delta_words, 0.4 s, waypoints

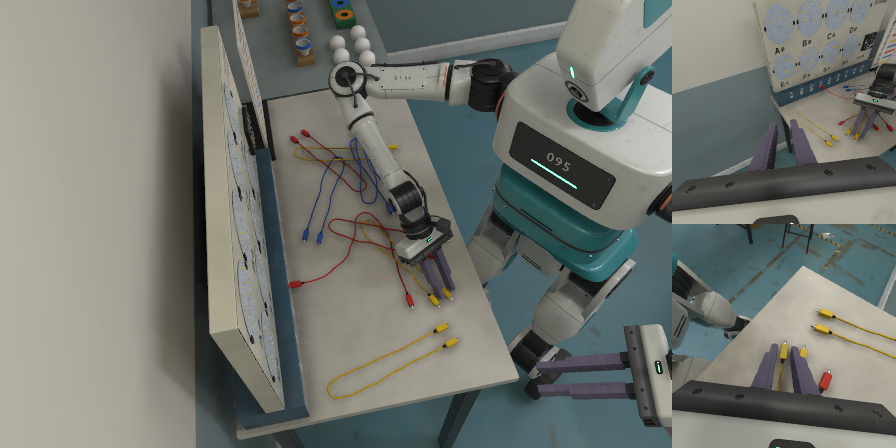R 178 1068 566, 35 82 -45, -79 0 -62, 24. L 266 780 252, -85 50 14, 17 0 99, 24. Base. Camera 1087, -6 81 59, 100 8 0

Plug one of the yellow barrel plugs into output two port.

R right 0 close 24 L right 0 B500500500
